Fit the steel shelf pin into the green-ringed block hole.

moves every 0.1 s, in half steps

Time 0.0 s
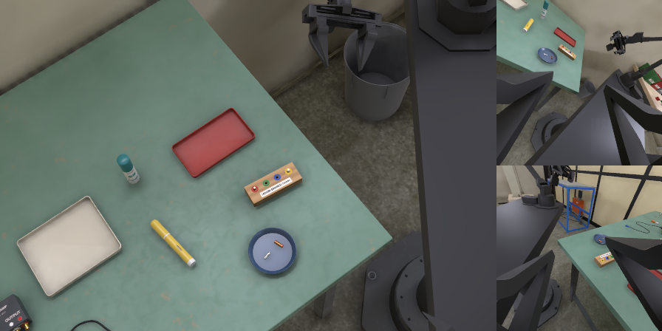C565 R524765420500527404407465490066 L537749298461534585576460551066

R496488499499500504500 L497490500501500501500
R490492481505492512500
R480498453516478527500
R467504426525466541500
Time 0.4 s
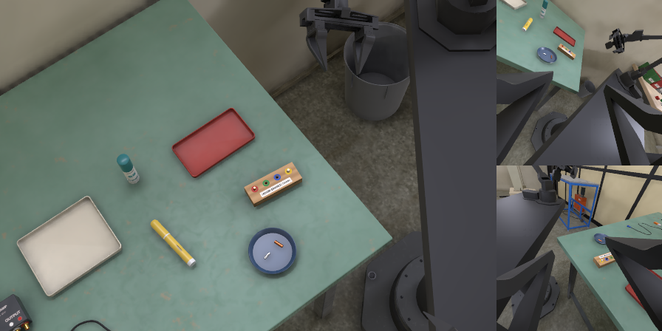C565 R523766418502530405409462486066 L537749299461535586577460551066

R460506409532458552500
R454508404533458556500 L494488500
R450508405532460560500
R449510404531462562500
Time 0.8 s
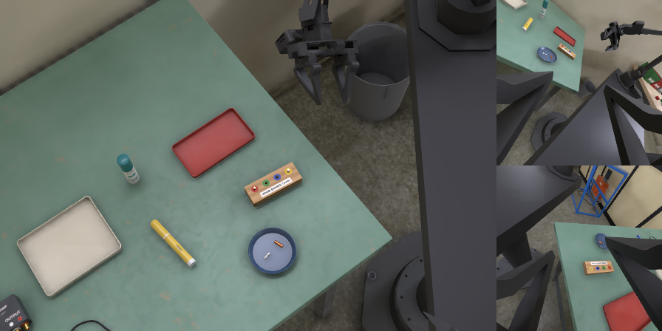C565 R516770403512551415431443455066 L537749299461535585576460551066

R447510405529464563500
R447510405528466565500
R447510405525466568492
R447510405524468569500
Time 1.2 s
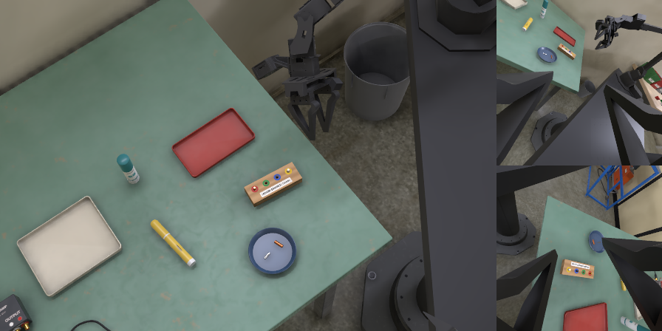C565 R509774389508568427463434435058 L537749299461535585576460551066

R446510404521470570493
R446510404521470570500
R447510405520470571493
R449510410520470571500
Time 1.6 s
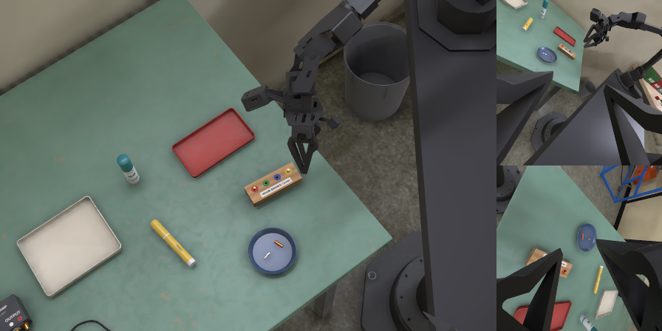C565 R502780375493578437498437422044 L537749299461535585576460551066

R451508414519470573493
R452508418517470571500
R453506421516470573494
R453506426514468571500
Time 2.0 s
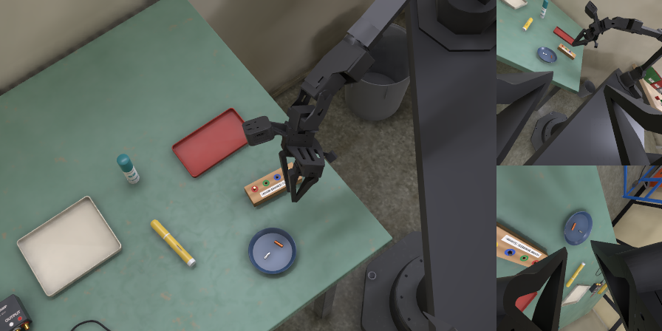C565 R496785365476579444528450418031 L537749299461535585576460551066

R455504431514468571493
R456504438514466571500
R459506440514464571493
R465504445514464566500
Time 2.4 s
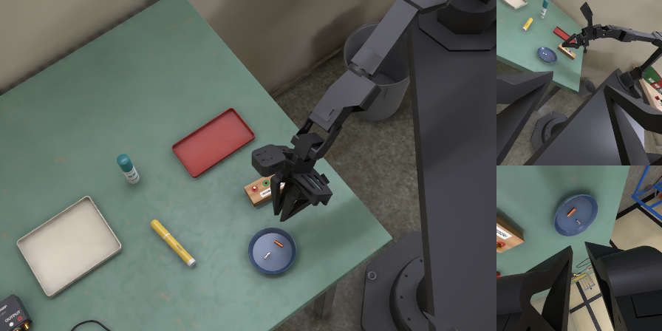C565 R489791356457572446560478423017 L537749299461535585576460551066

R470502452511468557500
R476496460507472546500
R478494467504478535500
R483488474502486525500
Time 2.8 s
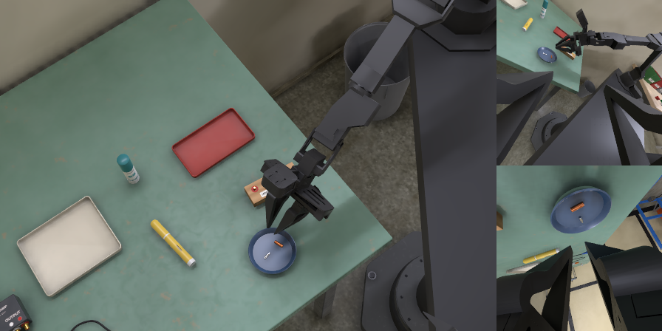C565 R486796351450566444573497432017 L537749299461535585576460551066

hold
hold
R496468483493496507500
hold
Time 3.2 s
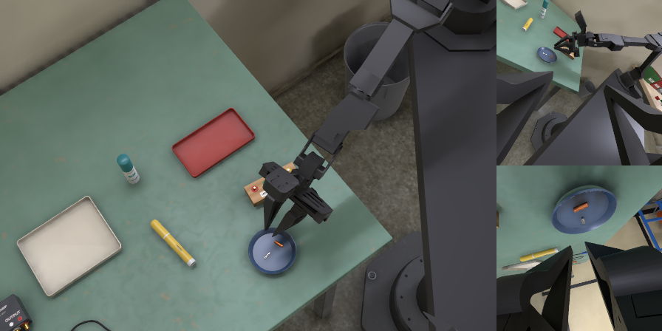C565 R486797351449565443575501433017 L537749299461535585576460551066

hold
R496470486
hold
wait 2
R494494476498500506500
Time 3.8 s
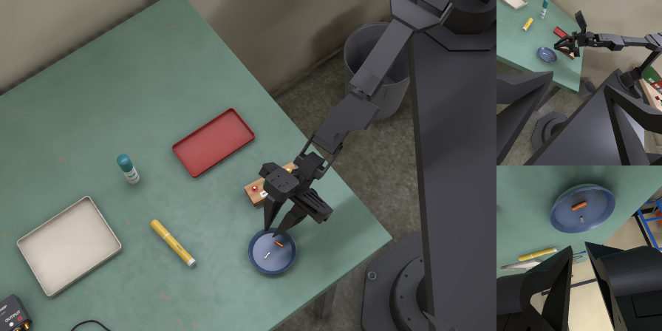C565 R486797351449564443575500434017 L537749299461535585576460551066

R492514466
R493524457499498507500
R496520456499496507500
R495504461499496507500
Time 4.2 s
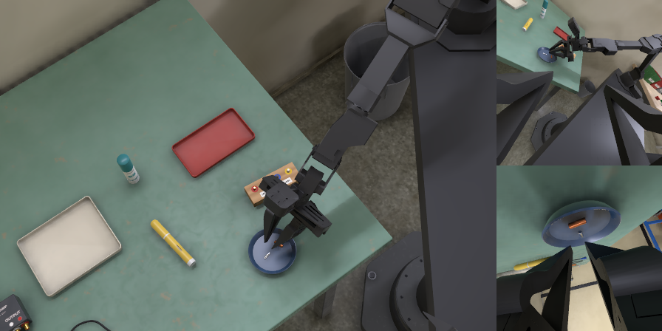C565 R485805347448565444575502433017 L537749299461535585576460551066

R494494471
hold
hold
hold
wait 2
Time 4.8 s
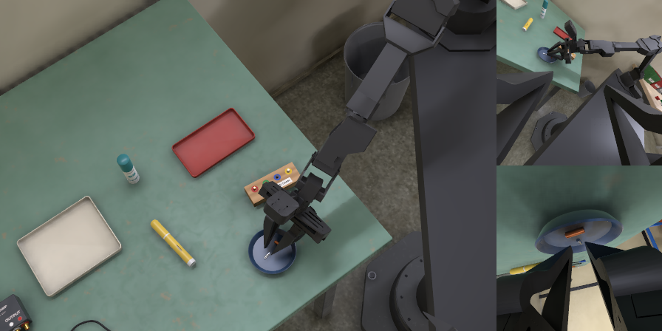C565 R485807345448565445575504434017 L537749299461535585576460551066

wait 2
R493474481
R490476478
R490480478
R492478479
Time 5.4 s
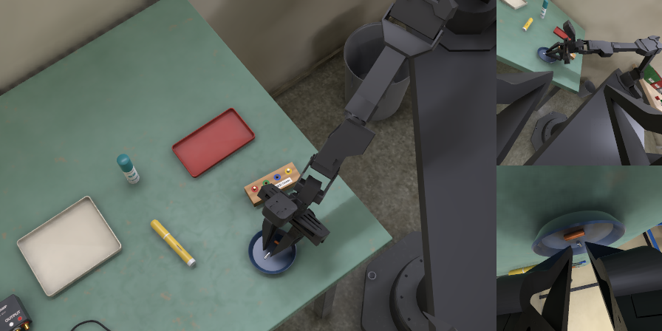C565 R484808345448565445575503434017 L537749299461535585576460551066

R495478485
R498478487
R498476487
R498478487496500502500
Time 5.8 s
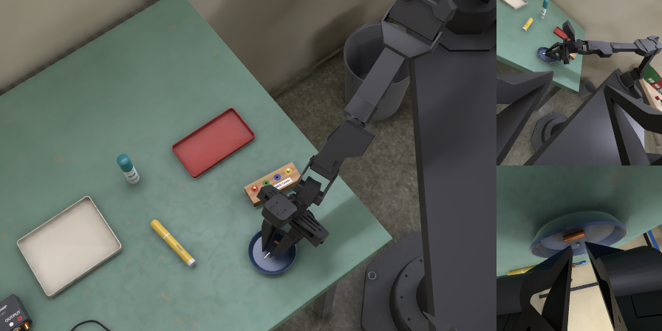C565 R484809344448565445575504434017 L537749299461535585576460551066

R499478489
hold
R498476487496498504483
R498476487496498504500
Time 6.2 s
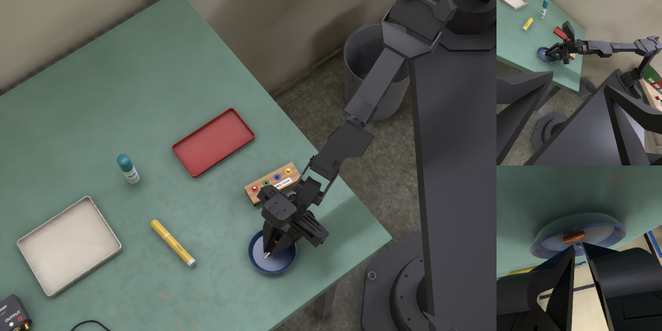C565 R484809344448565445575503434004 L537749299461535585576460551066

hold
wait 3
R499448489
R498422490493502502500
R498396496482514490500
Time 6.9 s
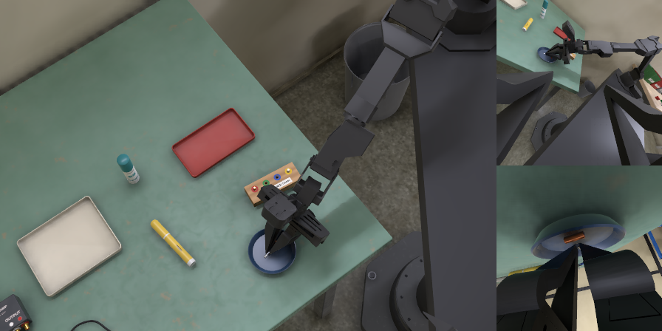C565 R484808345449567446574503433004 L537749299461535585576460551066

R497374500469528478500
R496370510457540467500
R494386524454550459500
R490402539455554455500
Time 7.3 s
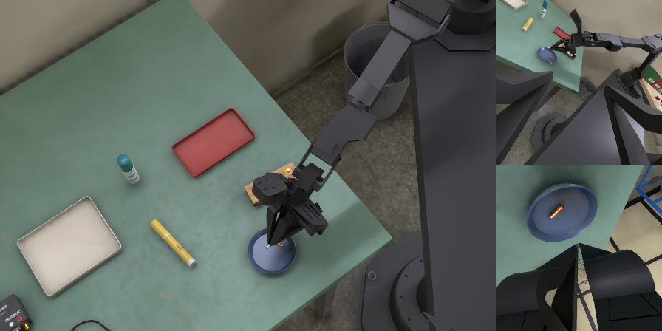C565 R486797347451567445556475421004 L537749299461535585576460551066

R489410549456556453500
R491414556457556452500
R494418558457558452500
R493424563457558452500
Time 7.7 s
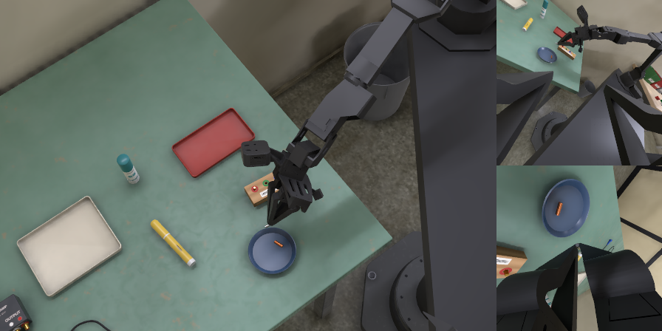C565 R485792356454571447517448416004 L537749299461535585576460551066

R493428566457558452500
R494434567460558451500
R493438568460560451500
R496444565461560450500
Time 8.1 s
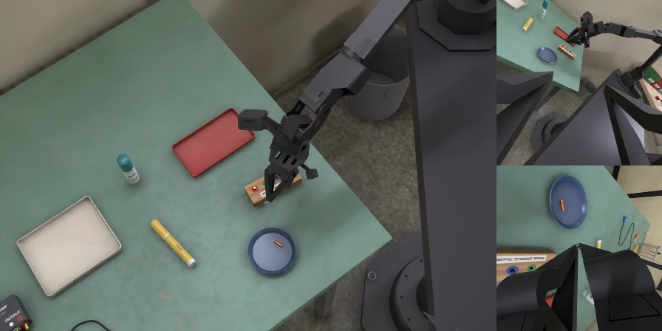C565 R485789365458574447478435427004 L537749299461535585576460551066

R497448564462560453500
R497454564463560451500
R495460563463560451500
R495464560463560451500
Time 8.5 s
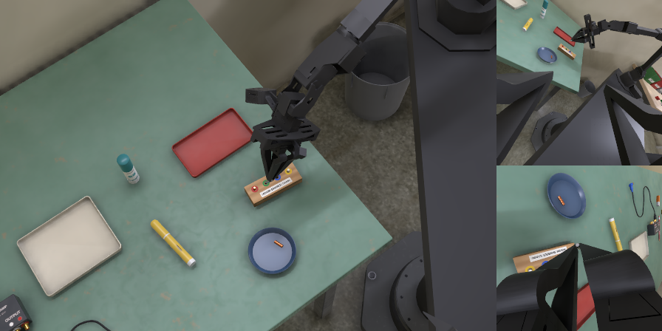C565 R486788377464577448433439457004 L537749299461535585576460551066

R495470557463560451500
R494474549464562453500
R494478543464560453500
R492480533464560453500
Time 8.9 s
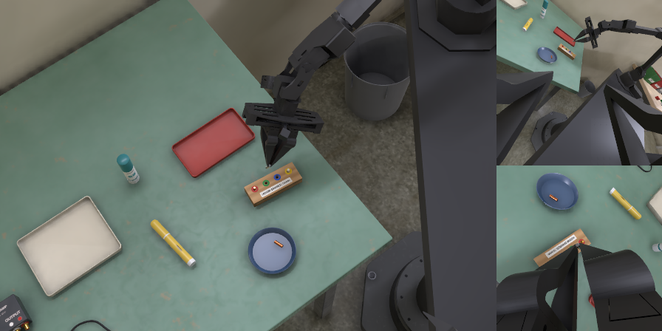C565 R486790385469578446409459494004 L537749299461535585576460551066

R492482527464558453500
R491484519467554455500
R491488510471546461500
R493494502477534469500
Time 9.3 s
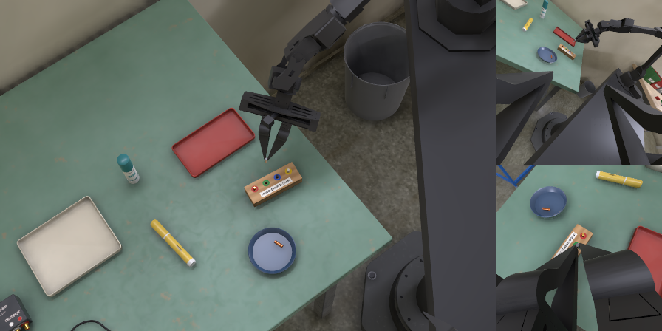C565 R485791388472577442405485526004 L537749299461535585576460551066

R493500499484524475500
R494498498
R491490498494508495500
hold
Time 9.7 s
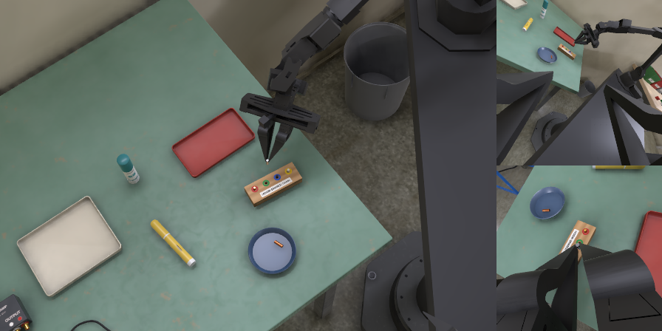C565 R486793388476577441406496533004 L537749299461535585576460551066

hold
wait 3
R485500484497502503500
R483518471499502501500
R482528463500502503500
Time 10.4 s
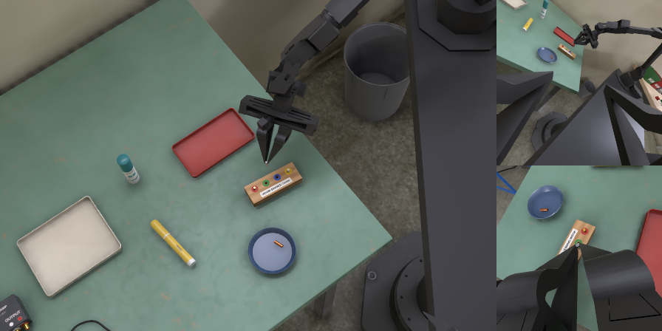C565 R485796387476578442406496534004 L537749299461535585576460551066

R486522458500502503500
R491512462
R491500471499500504500
R489490479
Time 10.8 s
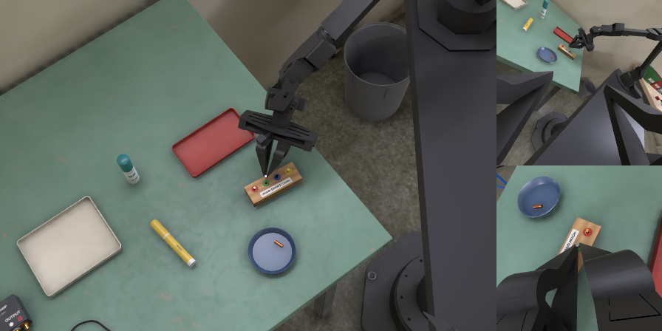C565 R485803383476579443406497535004 L537749299461535585576460551066

hold
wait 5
R492476488
R492476488495500503500
hold
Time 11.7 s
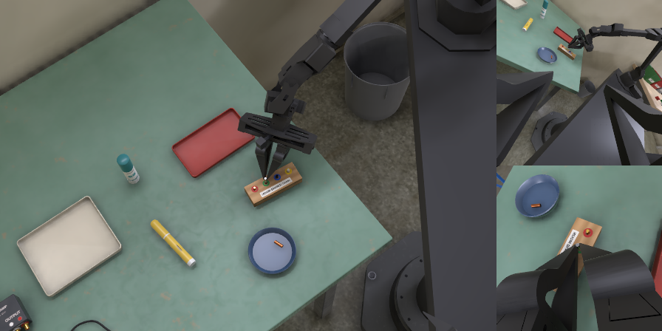C565 R485803383477579444406497535004 L537749299461535585576460551066

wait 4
R490478491
R490478491498500506500
hold
hold
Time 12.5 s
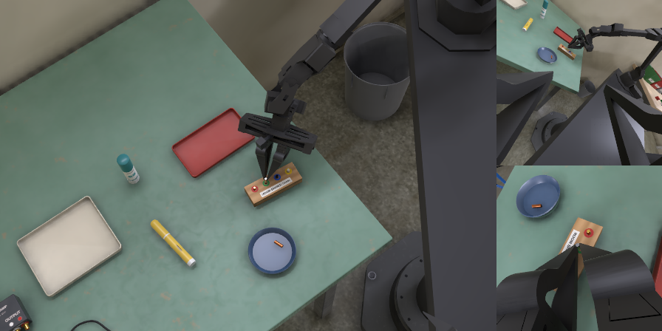C565 R485803382477579444406497535004 L537749299461535585576460551066

hold
R491480489
R491484489
R492488488
R494490489
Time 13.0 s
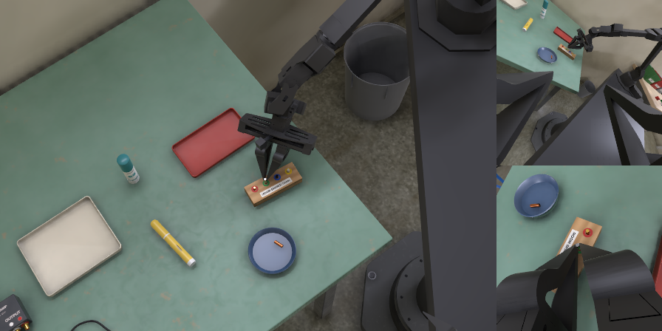C565 R485804382476579444406497535004 L537749299461535585576460551066

R498496493
R504502498
R510510501499498501500
R511512502500500500500
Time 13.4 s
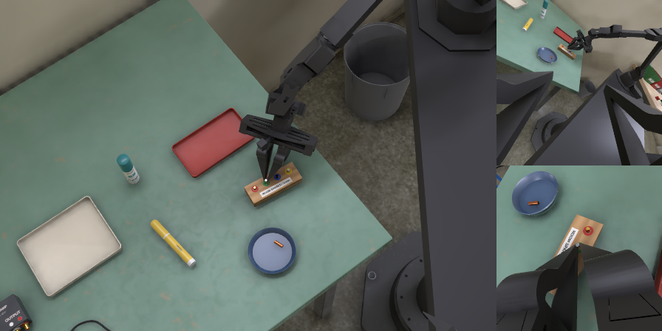C565 R485806383476578443406496535004 L537749298461535585576460551066

R509508502501500499500
hold
hold
hold
R498486496497500503500
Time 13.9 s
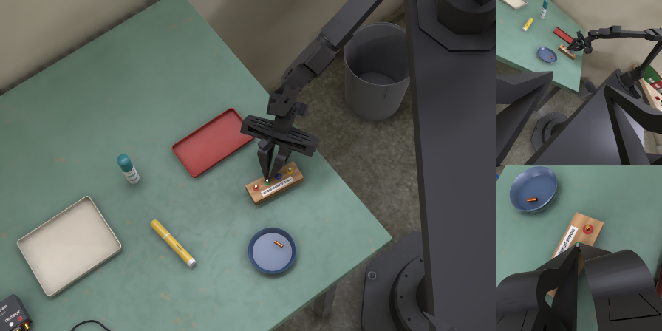C565 R485807383476579443406497535004 L537749299461535585576460551066

R494476495496500504513
R494474495
hold
R493474496
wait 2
R487452491492500509500
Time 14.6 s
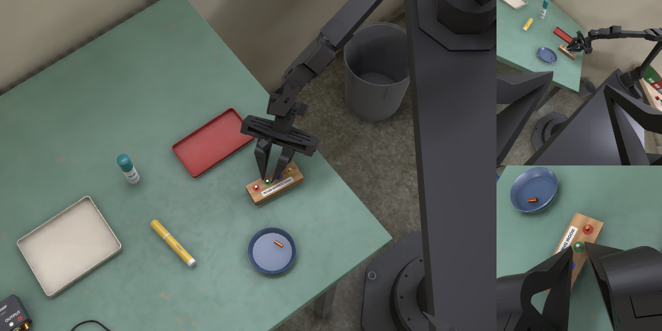C565 R486807383476579443406497535017 L537749299461535585576460551066

R482432487489500512500
R484410488
R486390495489502512505
R492370509
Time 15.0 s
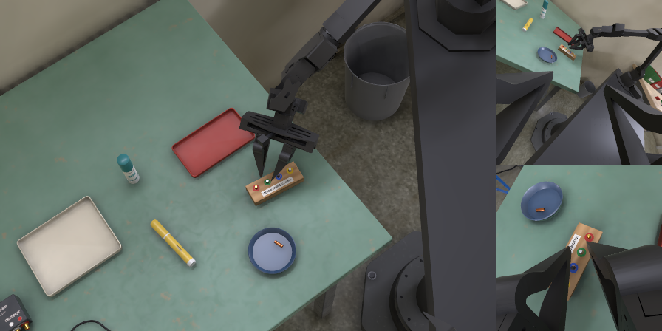C565 R485800382475577441406496535022 L537749299461535585576460551066

R499358523492502509511
R506356535
R510360540496502507504
R511378536
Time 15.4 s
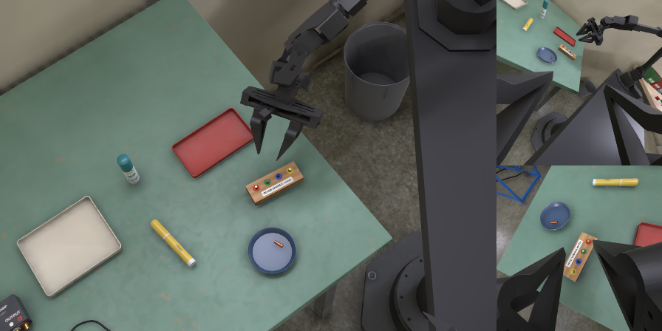C565 R487783387473576440407495536036 L537749299461535585576460551066

R509398529498500506500
R504426520
hold
R498458506
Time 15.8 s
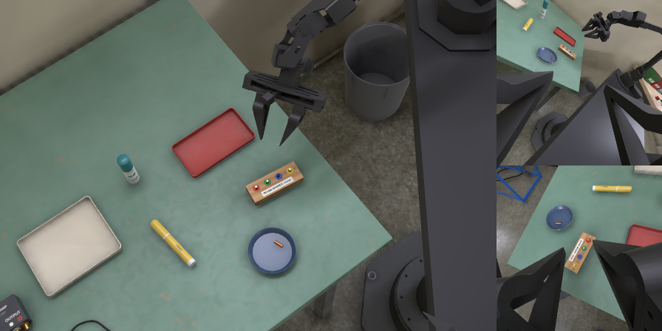C565 R488776389474576440406495535036 L537749299461535585576460551066

R497462503
hold
hold
hold
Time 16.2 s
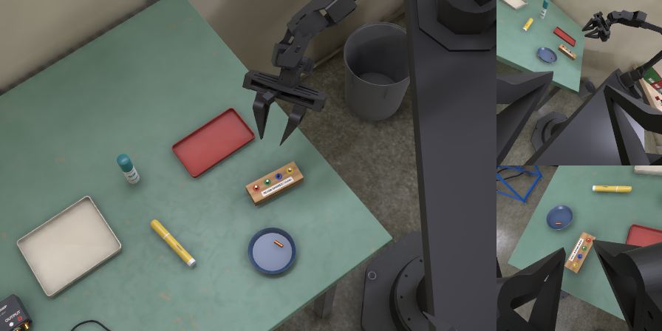C565 R488776389474576440406495535036 L537749299461535585576460551066

hold
hold
hold
hold
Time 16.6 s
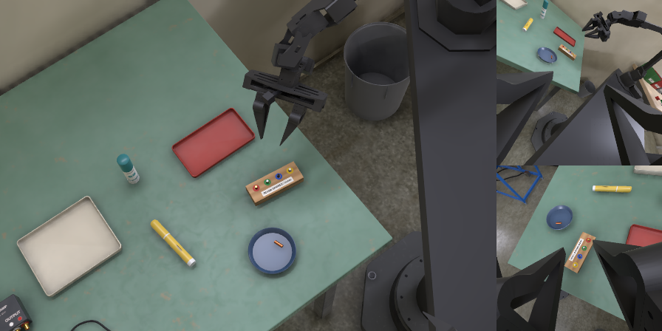C565 R488776389474576440406495535036 L537749299461535585576460551066

hold
hold
hold
hold
hold
hold
hold
hold
hold
hold
hold
hold
hold
hold
hold
R496464502
done
